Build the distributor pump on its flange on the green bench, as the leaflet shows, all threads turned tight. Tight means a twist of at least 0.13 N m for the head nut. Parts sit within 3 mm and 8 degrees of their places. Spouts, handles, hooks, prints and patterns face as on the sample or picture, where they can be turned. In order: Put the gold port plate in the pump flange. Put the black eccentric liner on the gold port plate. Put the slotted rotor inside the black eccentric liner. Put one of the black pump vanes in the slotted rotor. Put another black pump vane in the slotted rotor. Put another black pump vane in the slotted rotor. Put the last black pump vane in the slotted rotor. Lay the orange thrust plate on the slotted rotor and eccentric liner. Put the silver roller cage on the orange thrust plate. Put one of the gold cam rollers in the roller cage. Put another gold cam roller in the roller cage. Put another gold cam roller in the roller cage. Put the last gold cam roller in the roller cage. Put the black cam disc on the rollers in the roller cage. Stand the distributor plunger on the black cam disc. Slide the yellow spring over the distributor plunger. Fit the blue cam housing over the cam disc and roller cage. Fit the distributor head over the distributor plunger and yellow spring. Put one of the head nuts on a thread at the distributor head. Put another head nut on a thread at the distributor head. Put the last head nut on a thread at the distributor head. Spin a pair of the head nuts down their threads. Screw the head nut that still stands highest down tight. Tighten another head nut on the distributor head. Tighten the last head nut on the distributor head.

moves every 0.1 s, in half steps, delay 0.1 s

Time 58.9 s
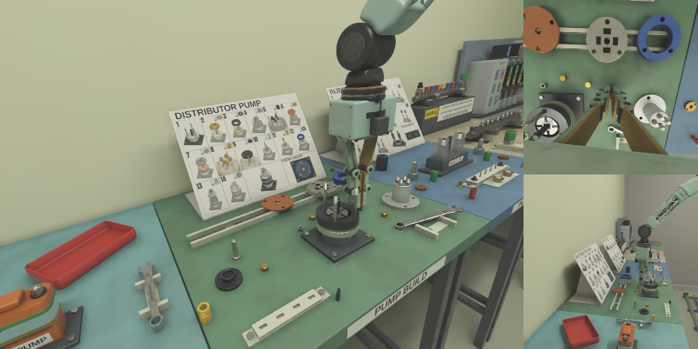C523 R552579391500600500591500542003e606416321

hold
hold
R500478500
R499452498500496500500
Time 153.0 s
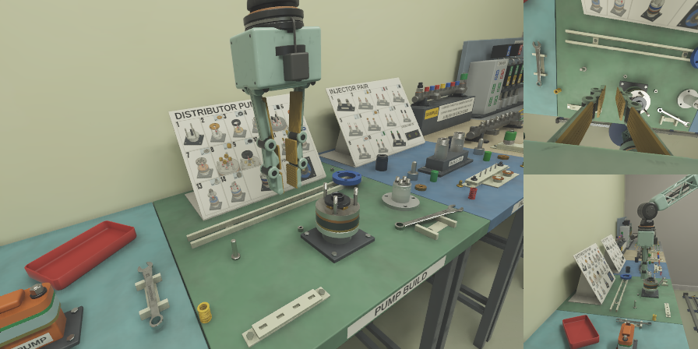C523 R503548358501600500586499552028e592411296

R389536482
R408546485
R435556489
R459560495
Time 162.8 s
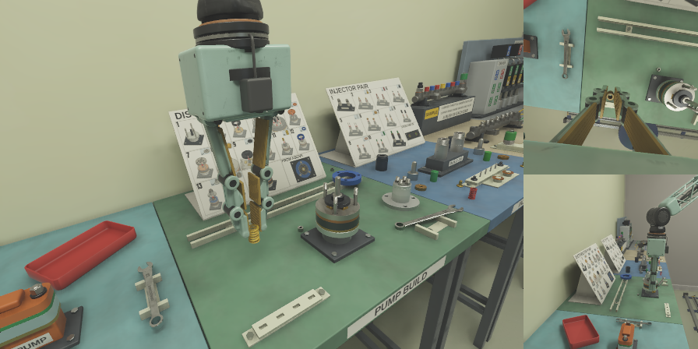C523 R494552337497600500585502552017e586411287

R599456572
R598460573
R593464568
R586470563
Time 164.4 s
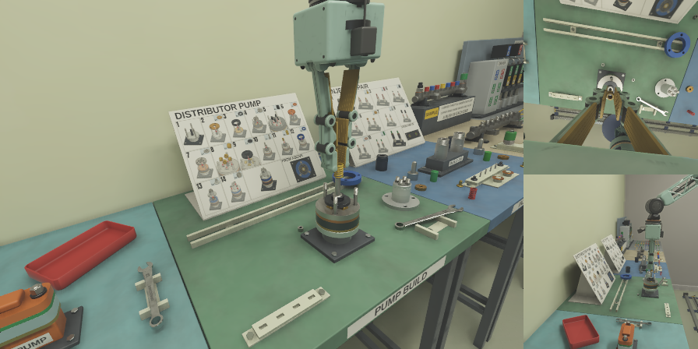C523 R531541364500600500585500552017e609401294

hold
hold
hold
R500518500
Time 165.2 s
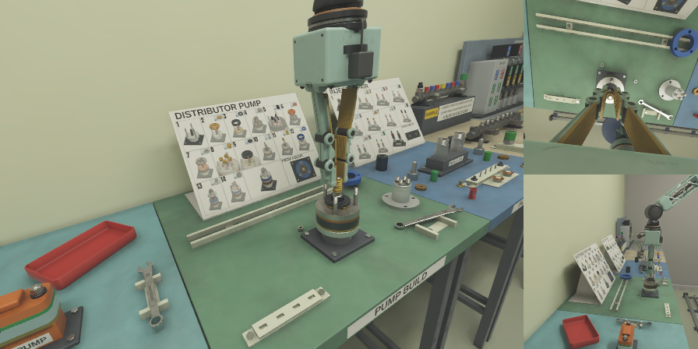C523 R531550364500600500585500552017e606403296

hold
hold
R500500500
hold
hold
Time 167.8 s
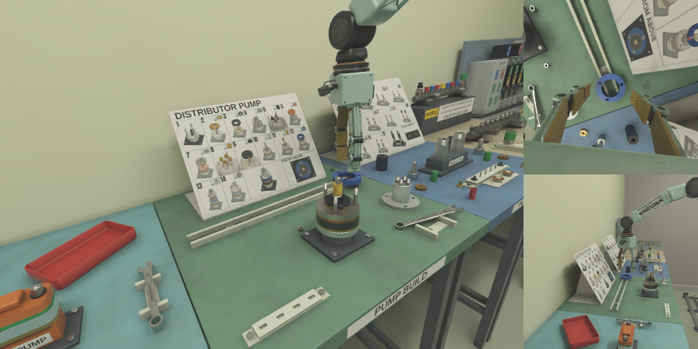C523 R557567430500600499497501600102e610428340

hold
hold
R497522499
R496540497
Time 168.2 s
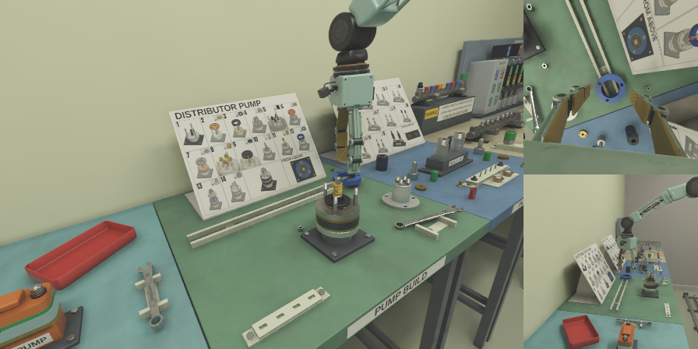C523 R557568429500600500498500600102e610428340

R497550499
R502538499500500500476
R500522500
hold
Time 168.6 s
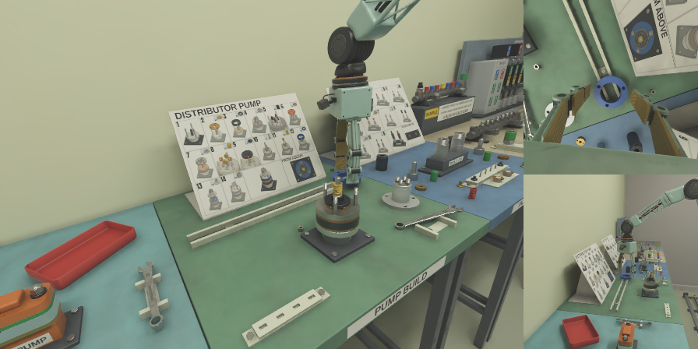C523 R557576429500600500498500600102e608431342

R500498500
hold
hold
hold
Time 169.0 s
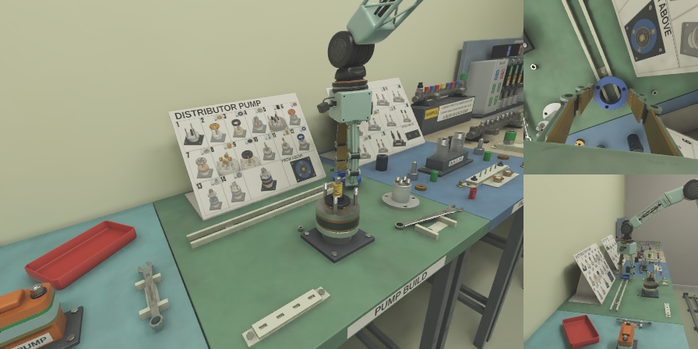C523 R557577429500600500498500600084e608431342

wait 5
R499478498
R498458492
R492434472
R483424450
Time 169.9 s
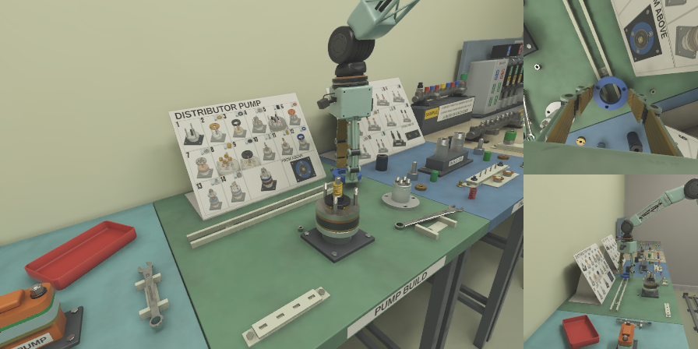C523 R557573429500600500498500600084e609429341

R475420427
R469428412
R464440402497500499500
R462444395
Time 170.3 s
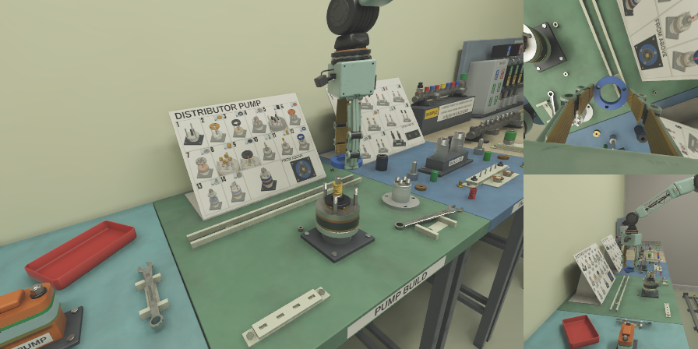C523 R552558415500600502498498600084e610418327

R463450393
R464452390
R461456389
R460460390
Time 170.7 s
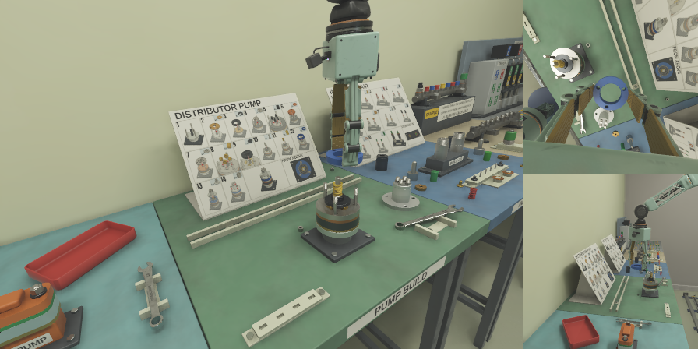C523 R544547393500600502498498600084e611408311

R462468395496500500500
R466476402
R470492418
R477508435
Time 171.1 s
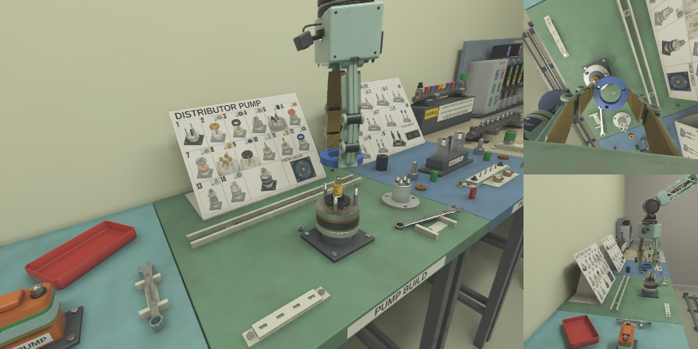C523 R536540371500600502498498600084e611401297

R487530462
R495544482
R498542496
R500524500
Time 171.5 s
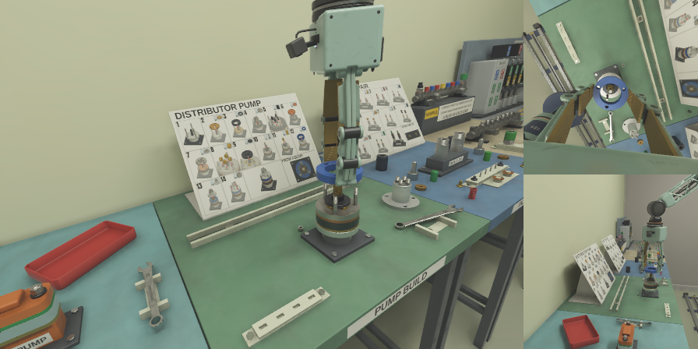C523 R532546362500600501498499600084e609401294

R500508500
hold
hold
hold
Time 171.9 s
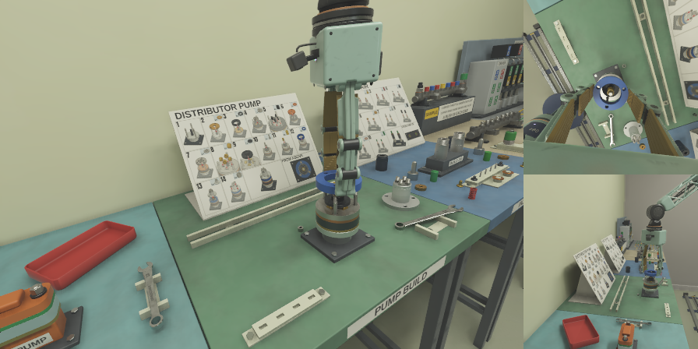C523 R532549362500600500498500600084e608402295

hold
hold
R500500500
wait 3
R498508501
R498518501
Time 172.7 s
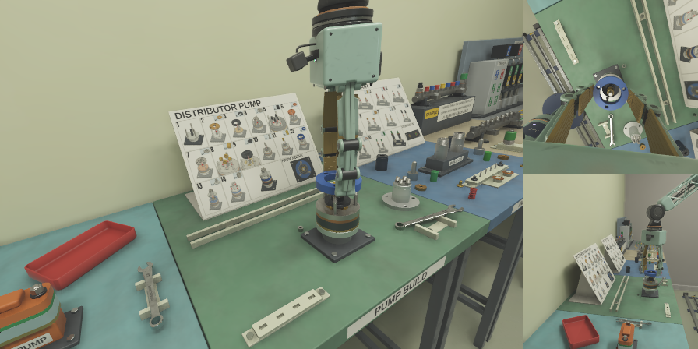C523 R532549362500600500498500600084e608402295

R497534499
R500540500
R500540500
R500532500500500500513
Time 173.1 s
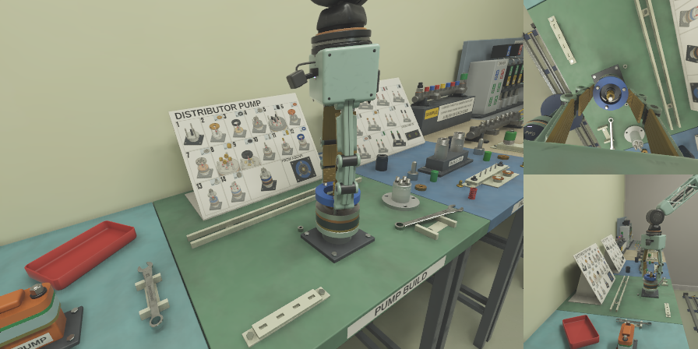C523 R532557362500600500498500600084e605404297

R500518500
hold
R500498500
hold
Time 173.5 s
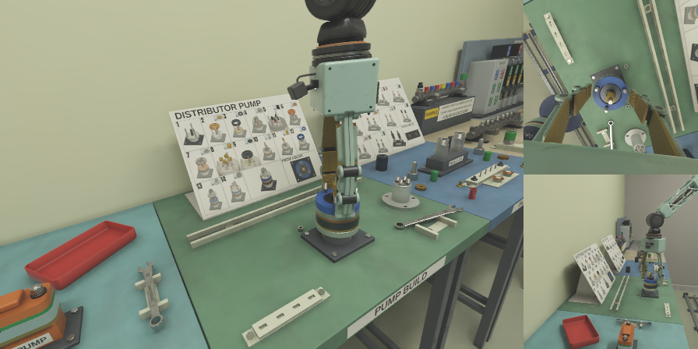C523 R532560362500600500498500600097e603406299

hold
hold
R501476502
R506452503
R523424513500502500500
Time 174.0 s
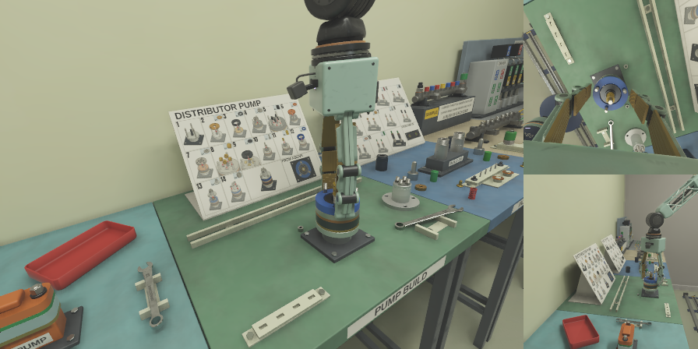C523 R532559362500600500498500600097e604405298

R540418529500504500500
R568428547500506500500
R591456565499506498461
R607488574497506499500
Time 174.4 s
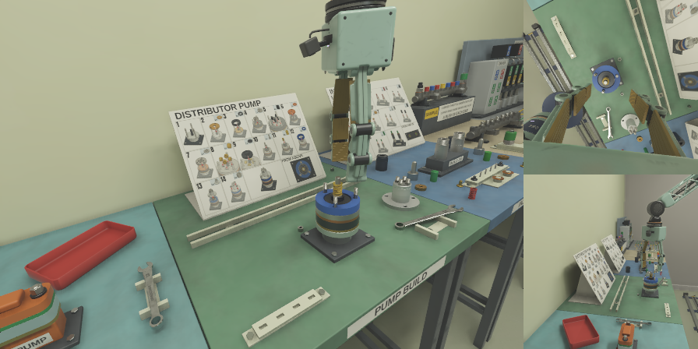C523 R540543367499600501500499600097e614400295

R610508575499508498500
R613524576501508497500
R605532573503508496500
R594542566503506496500
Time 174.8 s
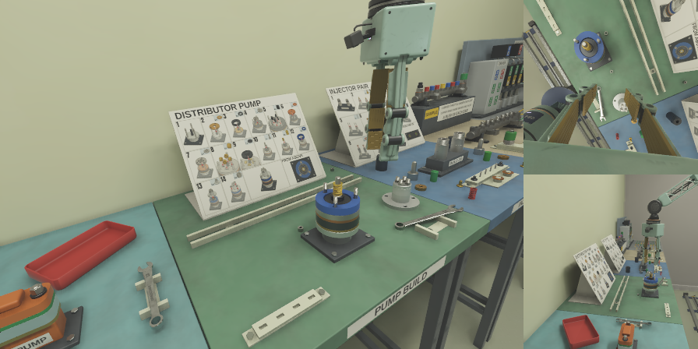C523 R563543382498600499505501600065e624398301

R577548552503506496500
R556558538
R537564528503502496500
R518552513
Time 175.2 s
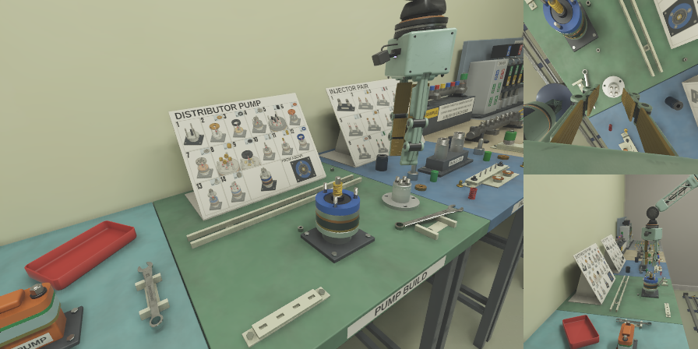C523 R579552394498600499509501600058e629401310

R506532503
R500512500
hold
R500500500
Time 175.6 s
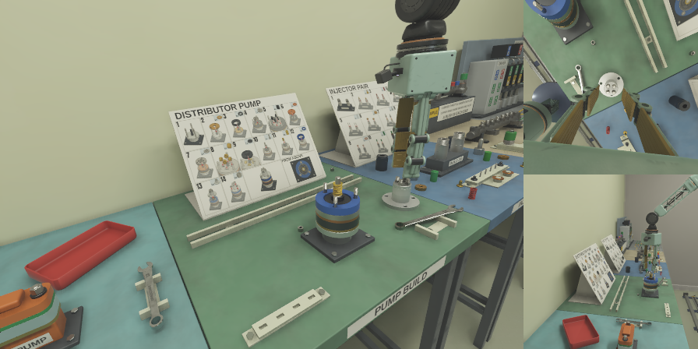C523 R582560395499600500509501600058e628403314

hold
R500502500
R498516501
R498532501
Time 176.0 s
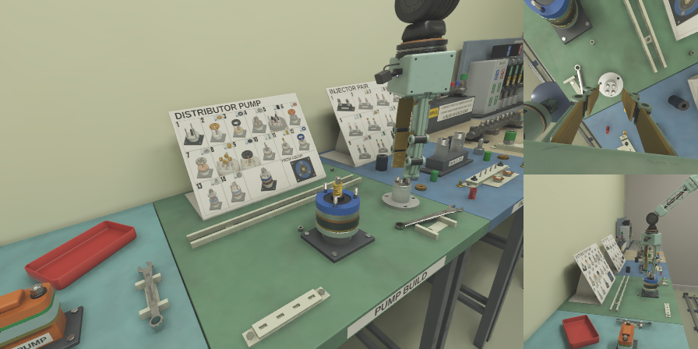C523 R582560395500600500509500600058e628403314

R498546501
R501550502
R500544500
R500532500500500500473
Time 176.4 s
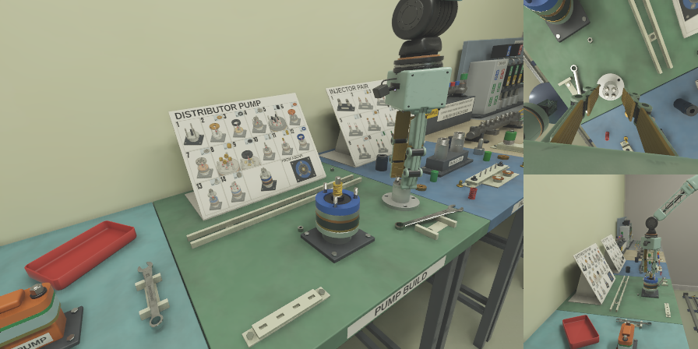C523 R581568396500600500509500600058e625406318

R500516500
hold
hold
R500500500
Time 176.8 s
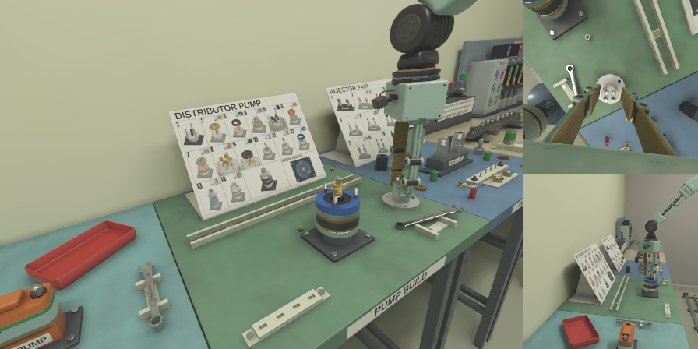C523 R581573396500600499509501600047e624408320

hold
hold
hold
R500484500
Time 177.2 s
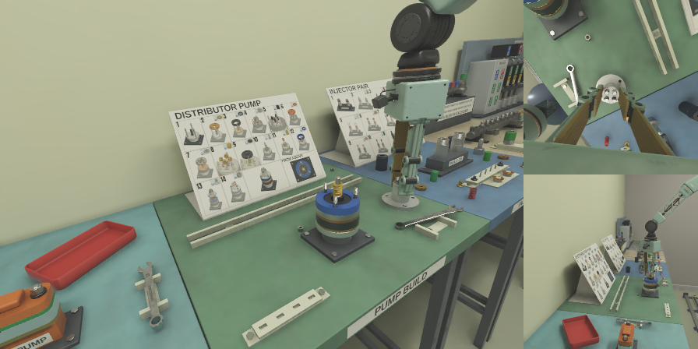C523 R581573396500600499509501600039e624408320

R499460498
R494428494
R485410490500502500500
R472402481499504498500
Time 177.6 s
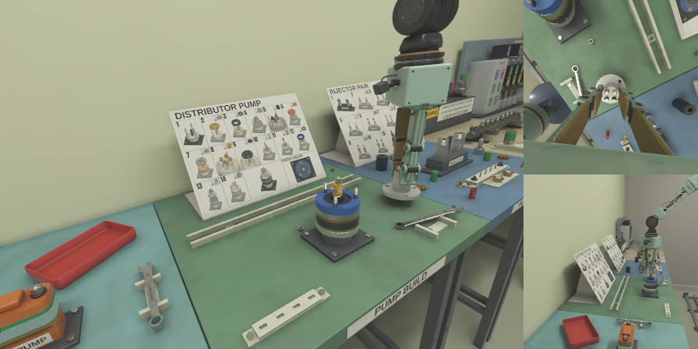C523 R581563395500600500510500600039e626405316

R457408471499506498500
R440418459499508498500
R425426449500510500500
R413442440498512501500
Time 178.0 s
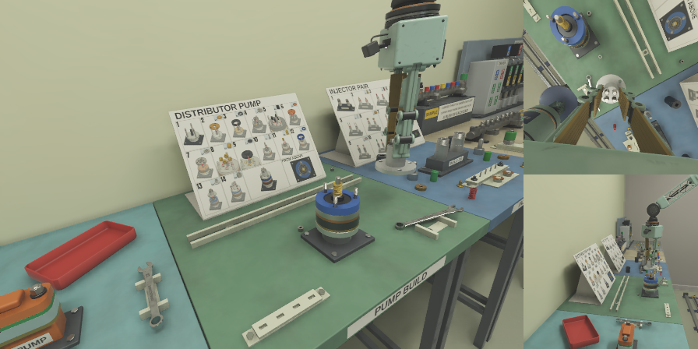C523 R571544388501600501515499599039e627399305

R409456435498512501500
R403468434496514502500
R403474432497514504500
R407482436497512504500
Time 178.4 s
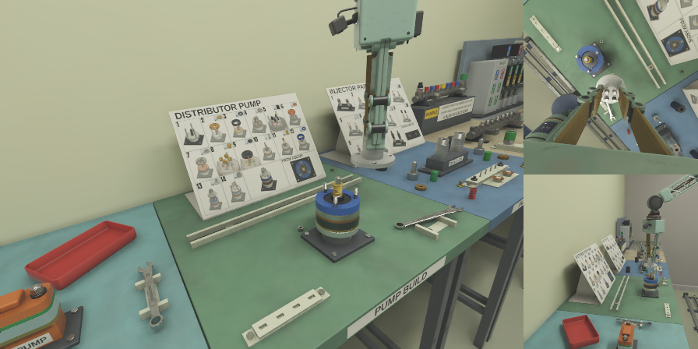C523 R551535375502600501524499597039e621397296

R416488440497510504500
R430500453497510504500
R446508463497508504500
R469514480
